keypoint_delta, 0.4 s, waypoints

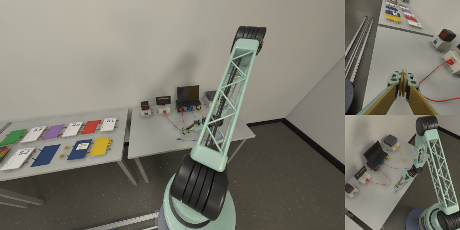R 80 819 641, -72 67 18, 7 -18 98, 0. Base. Camera 911, 0 69 73, 100 0 0

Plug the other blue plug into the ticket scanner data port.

R491515493500500484496501484 B500500500
